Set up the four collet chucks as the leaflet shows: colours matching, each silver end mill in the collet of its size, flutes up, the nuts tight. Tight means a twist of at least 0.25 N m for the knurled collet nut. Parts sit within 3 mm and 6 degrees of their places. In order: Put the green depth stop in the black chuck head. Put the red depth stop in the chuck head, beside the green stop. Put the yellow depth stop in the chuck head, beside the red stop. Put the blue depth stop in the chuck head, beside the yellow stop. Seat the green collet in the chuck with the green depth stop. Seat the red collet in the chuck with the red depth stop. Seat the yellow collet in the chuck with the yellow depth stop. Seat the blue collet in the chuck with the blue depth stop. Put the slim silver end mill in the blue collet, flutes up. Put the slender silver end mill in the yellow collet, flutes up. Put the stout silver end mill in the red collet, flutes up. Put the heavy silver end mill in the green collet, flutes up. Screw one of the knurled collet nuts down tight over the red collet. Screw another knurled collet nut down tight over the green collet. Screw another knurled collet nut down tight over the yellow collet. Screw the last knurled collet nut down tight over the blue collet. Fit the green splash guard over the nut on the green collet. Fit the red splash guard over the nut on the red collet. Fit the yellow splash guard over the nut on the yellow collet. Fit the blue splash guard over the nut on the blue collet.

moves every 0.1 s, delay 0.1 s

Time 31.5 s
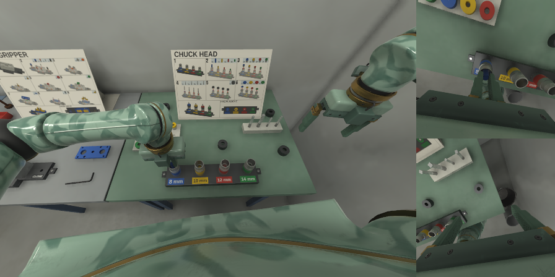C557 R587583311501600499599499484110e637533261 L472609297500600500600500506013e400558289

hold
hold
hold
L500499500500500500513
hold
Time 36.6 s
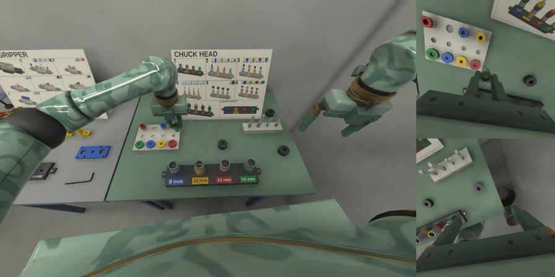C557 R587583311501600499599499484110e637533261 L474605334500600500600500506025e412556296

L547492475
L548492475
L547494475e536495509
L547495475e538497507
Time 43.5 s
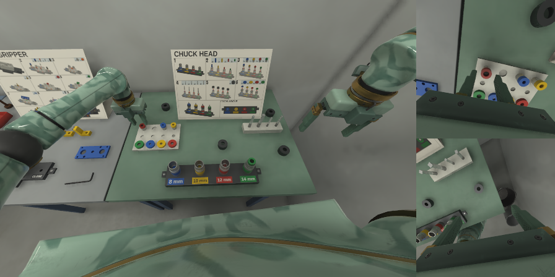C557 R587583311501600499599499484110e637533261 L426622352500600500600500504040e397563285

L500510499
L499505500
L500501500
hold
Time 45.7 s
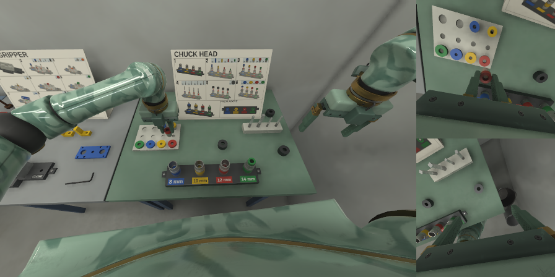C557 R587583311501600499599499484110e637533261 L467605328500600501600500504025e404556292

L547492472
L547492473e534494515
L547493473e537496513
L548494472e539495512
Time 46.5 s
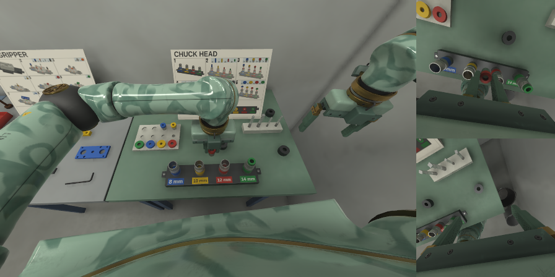C557 R587583311501600499599499484110e637533261 L507600304499600500600501504025e435549303

L518500489
L508500495
hold
hold
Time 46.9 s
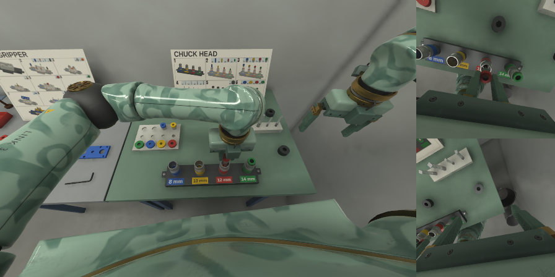C557 R587583311501600499599499484110e637533261 L516599298500600500600500504025e444548304

hold
L500507499
L500515499
L500519499
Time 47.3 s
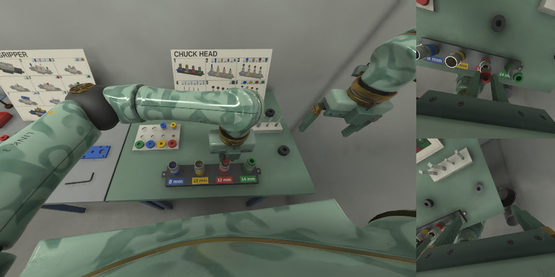C557 R587583311501600499599499484110e637533261 L517602298500600500600500504025e444549303

L500518499
L500514500
L499509500
hold
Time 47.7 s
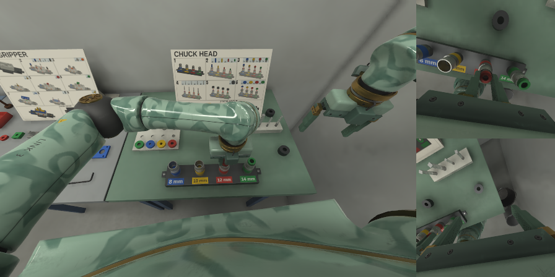C557 R587583311501600499599499484110e637533261 L517609298500600500600500504025e444555302

hold
hold
L500501499500500500512
hold
hold
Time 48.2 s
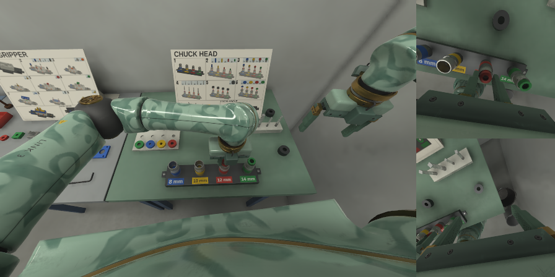C557 R587583311501600499599499484110e637533261 L517609298500600500600500504037e444556302

L500499500
L500495501e500500500
L499487502e499494501
L491485508500500500503
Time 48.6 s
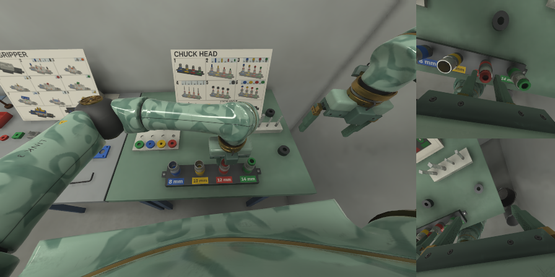C557 R587583311501600499599499484110e637533261 L517608298500600500600500504037e444556302

L479488520
L469494530
L464499535500499500500e467503497
L462503536e469508495
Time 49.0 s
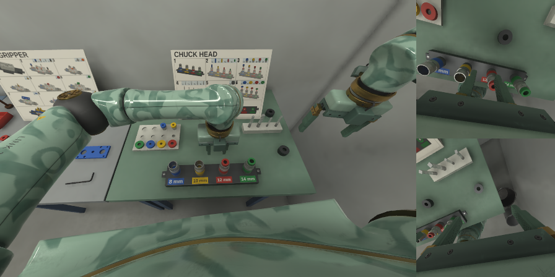C557 R587584311501600499599499484110e637533261 L507604308500600500600500504040e436553303

L462506536
L463507536
L463509536
L463510536
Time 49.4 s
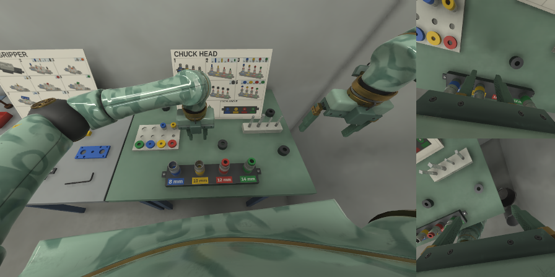C557 R587583311501600500599499484110e637533261 L491607324501600500600499504040e423556300

L463511536
L464511536e490510493
L464513535501499500500
L465515533
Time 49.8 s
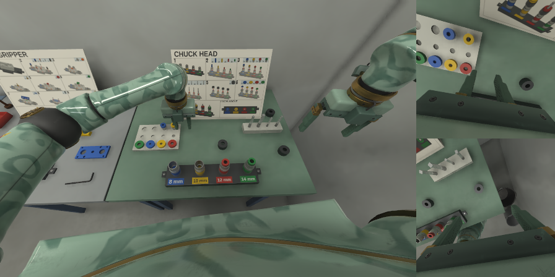C557 R587583311501600500599499484110e637533261 L475612340501600500600499504040e417559297

L468517531
L475516525
L485514515501500501500
L493509507
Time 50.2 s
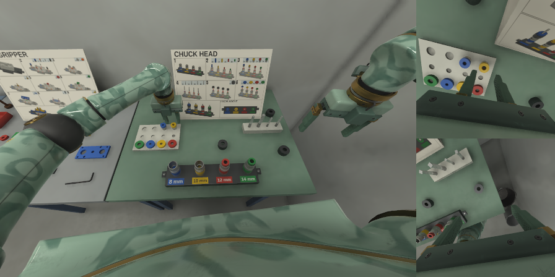C557 R587583311501600499599499484110e637533261 L463619352501600500600499505040e417562296

hold
hold
L501500500
hold
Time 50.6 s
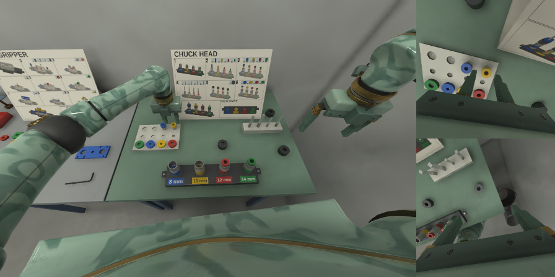C557 R587583311501600499599499484110e637533261 L462620353500600500600500505040e417563296

hold
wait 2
L501499499
hold
hold
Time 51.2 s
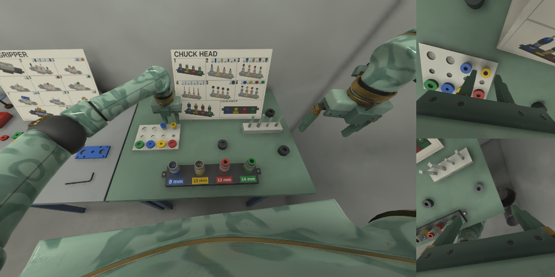C557 R587583311501600499599499484110e637533261 L462620353500600500600500505040e417563296

hold
L500506500
L500513499
L500514499
L499510499
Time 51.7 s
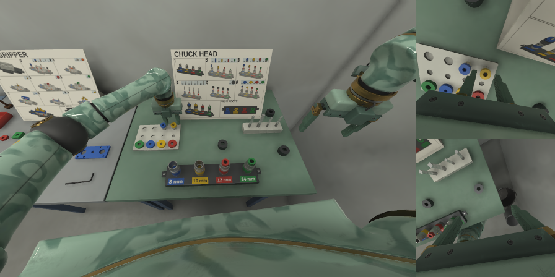C557 R587583311501600499599499484110e637533261 L462623353500600500600500505040e418564295

L499505500
hold
hold
L500499499500500500479
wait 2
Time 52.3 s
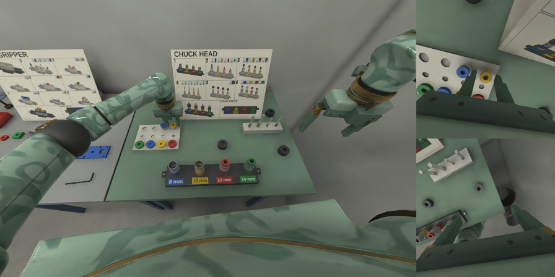C557 R587583311501600499599499484110e637533261 L462626353500600500600500505040e419566295

L500500500
hold
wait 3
L500498499500500500492
L501489499
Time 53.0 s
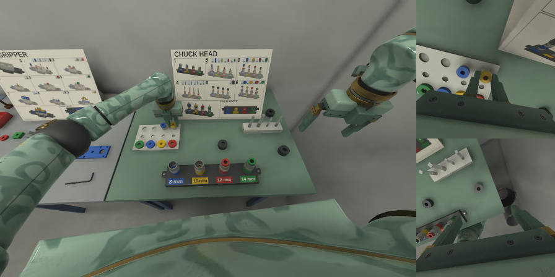C557 R587583311501600499599499484110e637533261 L462626353500600500600500505025e419566295

L502479496
L508470487500500499500
L515467476499500499500
L519469467
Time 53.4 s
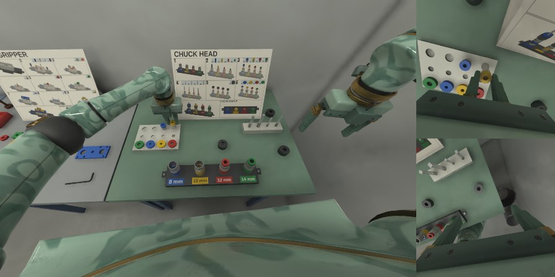C557 R587583311501600499599499484110e637533261 L464618351501600501600499505025e416563295

L523474460
L525479458
L526482457
L526485455
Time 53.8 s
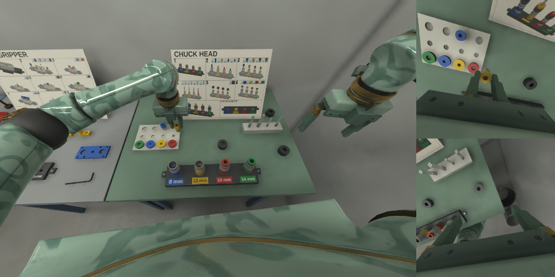C557 R587583311501600499599499484110e637533261 L473607335501600501600499505025e411557295

L527487455e506491505
L527488455e510492506
L527490454e514491508
L526492456e516491508
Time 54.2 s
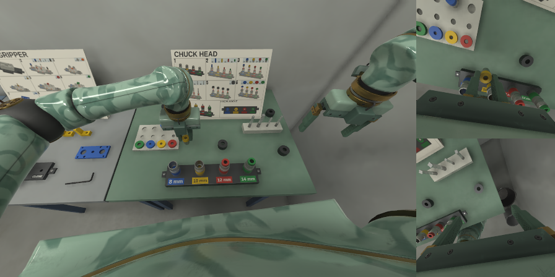C557 R587583311501600499599499484110e637533261 L484601316501600500600499505025e413552298

L523494461
L518497471
L511500481
L505500491
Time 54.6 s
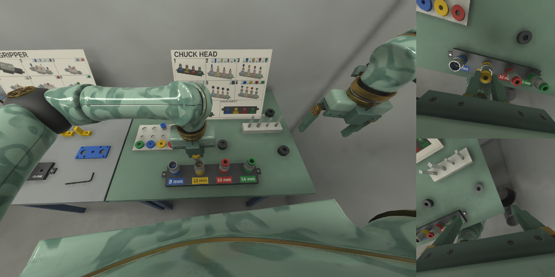C557 R587584311501600499599499484110e637533261 L493599300500600500600500505025e420549301

hold
hold
L500507499
L500515499
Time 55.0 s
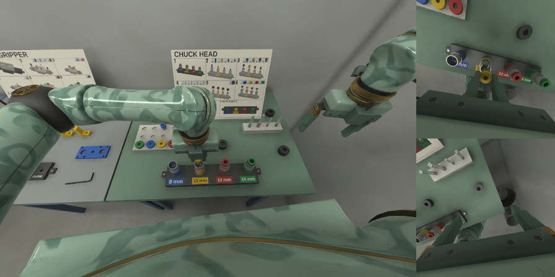C557 R587583311501600499599499484110e637533261 L494599298500600500600500505025e421549301

L500519499
L500519499e500519495
L500514499
L500509499
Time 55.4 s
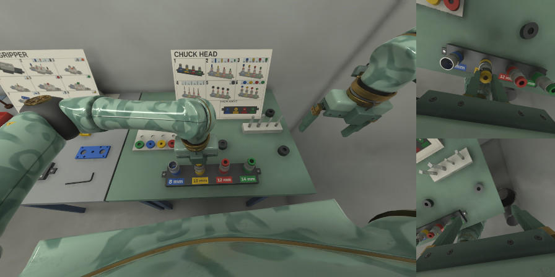C557 R587583311501600499599499484110e637533261 L494607298500600499600500505025e421555300

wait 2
L500500500
hold
L500500500500500500512
hold
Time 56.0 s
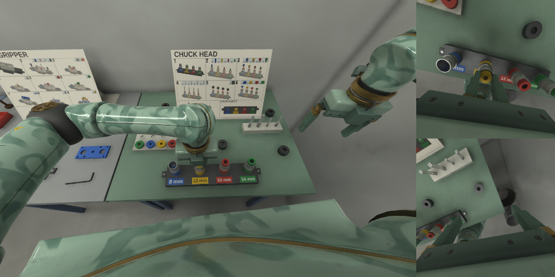C557 R587583311501600499599499484110e637533261 L494609298500600500600500505025e421557299

hold
hold
L500498499
L499491501
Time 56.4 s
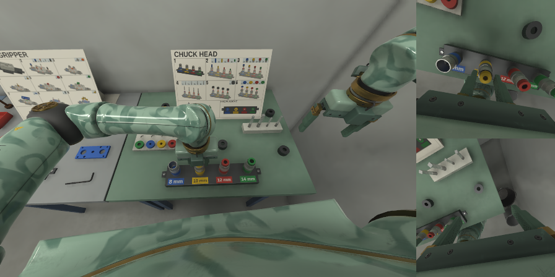C557 R587583311501600499599499484110e637533261 L494609298500600500600500505037e421557299

L495485505501500500500
L485486518501500500503
L475492531e478498494
L468498539e475504490
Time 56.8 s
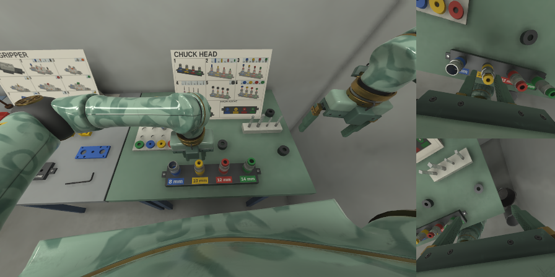C557 R587584311501600500599499484110e637533261 L490604303500600501600500505040e418553299

L465504541e478506489
L465507542e481508489
L465509542e485509490
L465511542e490509492
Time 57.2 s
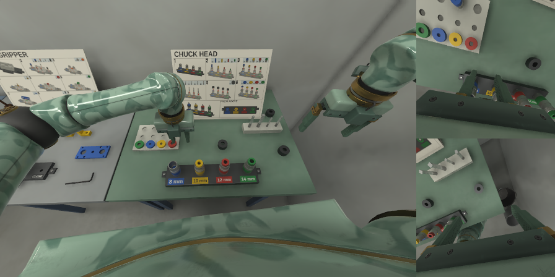C557 R587583311501600499599499484110e637533261 L476606321501600500600499505040e409556295

L465512542e494508494
L466514541e498509496
L467515540e503509498
L469517538
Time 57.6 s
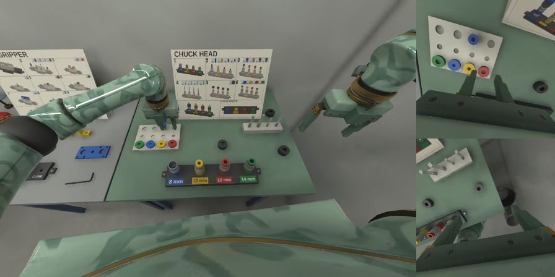C557 R587583311501600500599499484110e637533261 L461612340501600500600499505040e405559292

L473518534
L481517523501500501500
L490513513
L497507506
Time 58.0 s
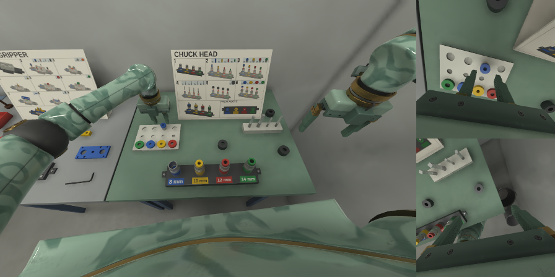C557 R587584311501600499599499484110e637533261 L451619352500600499600500505040e409563292

hold
hold
hold
L500507499
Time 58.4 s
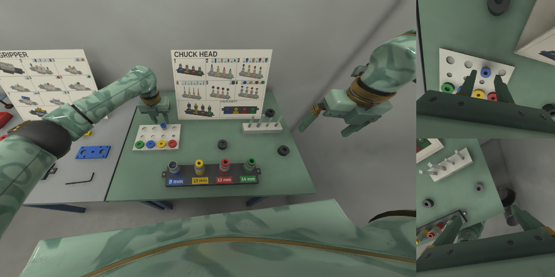C557 R587584311501600499599499484110e637533261 L450620353500600500600500505040e410563292

L500514499
L500514499
L501510500
L501505500
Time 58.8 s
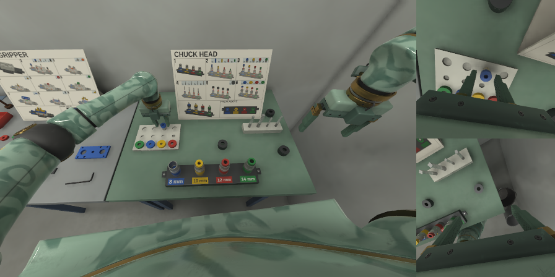C557 R587584311501600499599499484110e637533261 L450625353500600500600500505040e411565292

hold
hold
L499499499500500500479
hold
L500500500
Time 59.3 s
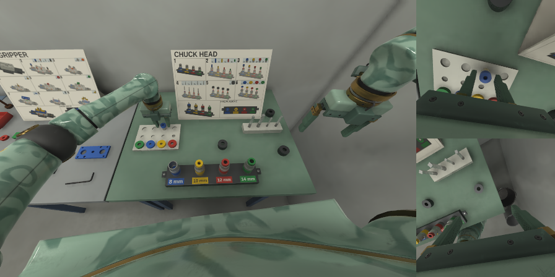C557 R587584311501600499599499484110e637533261 L450626353500600500600500505038e411566292

hold
L501495499
L501485499500501500492
L502475493
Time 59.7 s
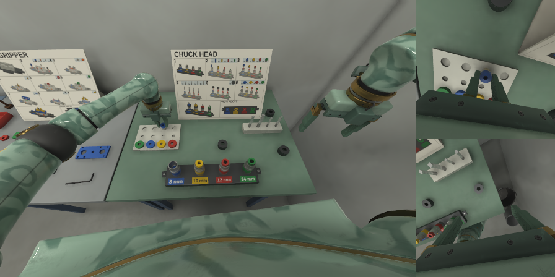C557 R587584311501600499599499484110e637533261 L450626353500600500600500505025e411566292

L507468482
L511467471
L514472463
L516477459
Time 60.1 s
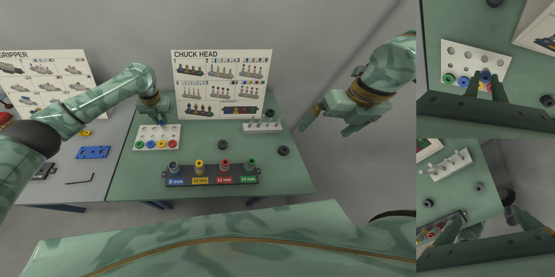C557 R587584311501600499599499484110e637533261 L453613346500600501600500504025e405561291

L517480456498499499500
L518483455
L518485454
L518487453e495492500
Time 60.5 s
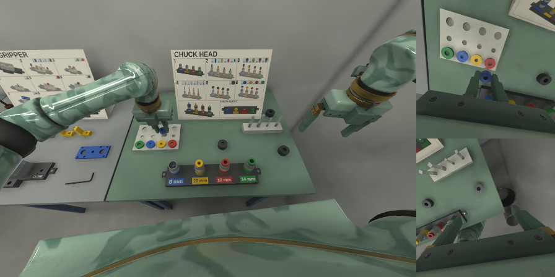C557 R587584311501600499599499484110e637533261 L460605328501600501600499505025e398555289

L519489454
L518491454
L517493457
L514496465
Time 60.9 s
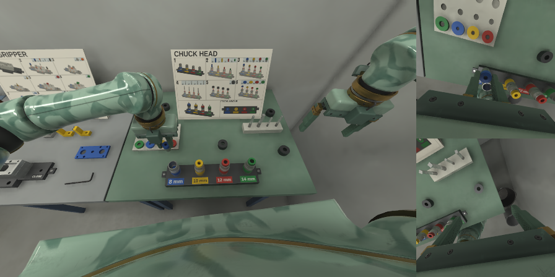C557 R587583311501600499599499484110e637533261 L467600308500600501600500505025e397551289

L509499476
R500500500 L505500486e503503501
hold
hold
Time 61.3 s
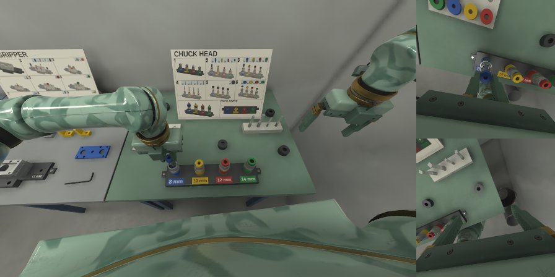C557 R587583311501600499599499484110e637533261 L471599297500600500600500505025e399550291

hold
L501508500
L500515499
L500519499
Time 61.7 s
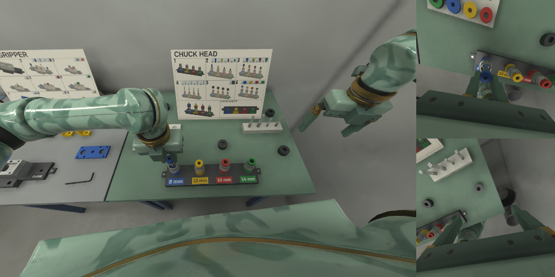C557 R587583311501600499599499484110e637533261 L472601297500600500600500505025e399551291

L500518499
L500514499
L500509500
hold
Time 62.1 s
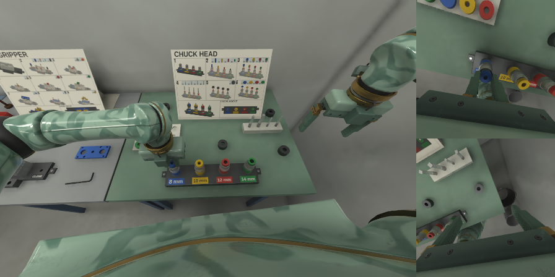C557 R587583311501600499599499484110e637533261 L472608297501600500600499505025e399557289

hold
L500500500501500500512
hold
L500498499
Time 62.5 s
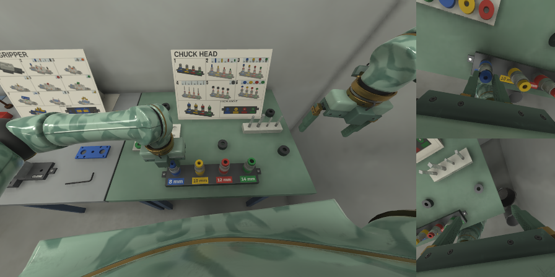C557 R587583311501600499599499484110e637533261 L472609297501600500600499505037e399558289

L499489499
L496478500
L487470502e488479498
R499499501500500500460 L476466504
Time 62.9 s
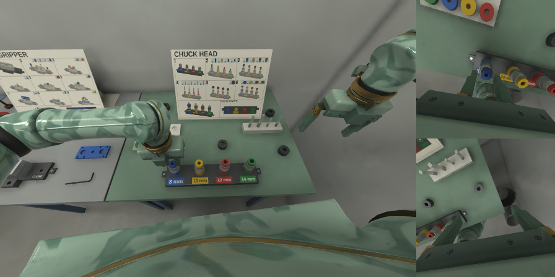C557 R587583311501600499599499484110e637533261 L471605297501600501600499505037e398554289

R495499512500500501460 L466469505
R490501524501499501460 L459474506499500500500
R485506537501498500460 L456479507
R483512545500498500463 L453482508e470491467
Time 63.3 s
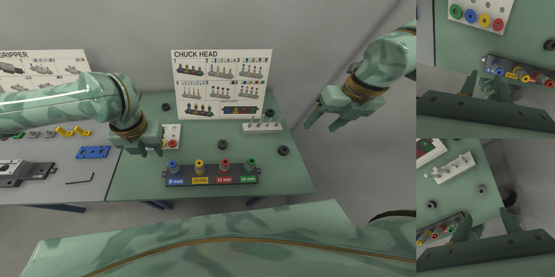C557 R585584316500600500599500484061e635532266 L458592299501600501600499505037e387544283

R482518547 L452486508
R483521546501499500500 L452488507
R484525544501498500500 L454489507
R485529541501498501500 L460492506
